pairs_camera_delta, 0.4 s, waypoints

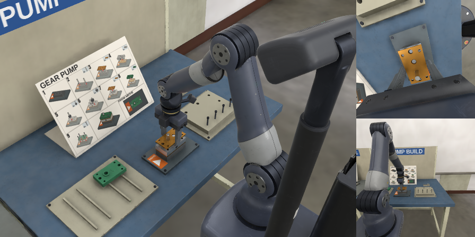R -26 62 1404, -2 74 67, 75 45 -48, 56. Base. Camera 1081, 2 -74 -67

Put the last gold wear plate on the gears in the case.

position x=+0 y=+10 z=+9 rotation rx=+0.1 ry=-0.1 rz=-0.6 grip=-10 | base forward=+0 left=+1 turn_left=+0.0
